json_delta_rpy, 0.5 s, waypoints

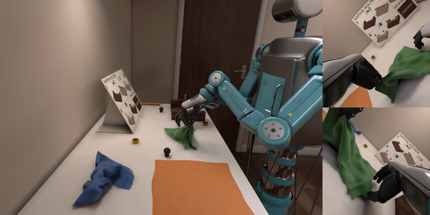R 479 -133 21, 24 4 -97, 96 17 24, 39, tips 15 22 124, 21 76 126, 4 76 126. L 483 64 108, 0 0 -100, -100 8 0, 0, tips 14 -37 125, 19 -51 126, 3 -48 125. Base. Camera 605 895 436, 0 -95 -30, -100 -2 4

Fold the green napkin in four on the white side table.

{"right": {"position": {"x": -68.0, "y": -0.2, "z": -3.7}, "rotation": {"roll": -0.1, "pitch": 0.2, "yaw": 0.1}, "grip": 0.51, "thumb": {"thumb_x": 1.6, "thumb_y": -10.8, "thumb_z": 1.1}, "index": {"index_x": 0.1, "index_y": 0.0, "index_z": 0.3}, "middle": {"middle_x": 0.0, "middle_y": 0.1, "middle_z": 0.0}}, "left": {"position": {"x": -14.1, "y": 1.7, "z": -2.2}, "rotation": {"roll": 0.0, "pitch": 0.1, "yaw": 0.0}, "thumb": {"thumb_x": 3.0, "thumb_y": -19.4, "thumb_z": -7.1}, "index": {"index_x": 0.8, "index_y": 13.8, "index_z": -5.8}, "middle": {"middle_x": 0.9, "middle_y": 4.1, "middle_z": -2.1}}, "base": {"forward": -0.1, "left": 0.0, "turn_left": 0.0}}
